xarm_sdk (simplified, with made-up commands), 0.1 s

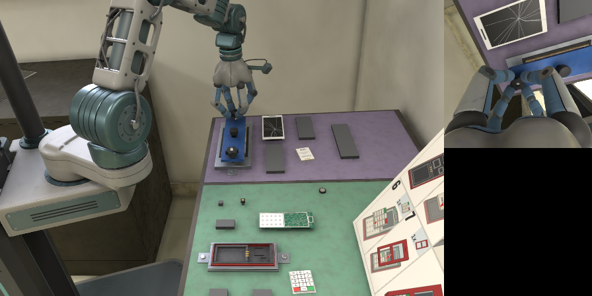R 476 154 58, 0 0 -100, -98 -19 0, 27, tips 0 -22 157, 20 0 156, 0 24 157, -22 0 156. Base. Camera 260 -788 579, 14 82 -55, 97 -23 -9
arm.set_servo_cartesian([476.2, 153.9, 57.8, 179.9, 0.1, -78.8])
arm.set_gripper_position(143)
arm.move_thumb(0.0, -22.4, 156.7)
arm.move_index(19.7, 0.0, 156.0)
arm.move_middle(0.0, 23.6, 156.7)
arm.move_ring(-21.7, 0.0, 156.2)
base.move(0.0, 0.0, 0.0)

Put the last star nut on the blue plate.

arm.set_servo_cartesian([476.2, 153.9, 53.6, 179.9, 0.1, -78.8])
arm.set_gripper_position(66)
arm.move_thumb(0.0, -11.1, 151.5)
arm.move_index(8.6, 0.0, 150.9)
arm.move_middle(-1.0, 5.6, 147.7)
arm.move_ring(-7.2, 0.0, 148.7)
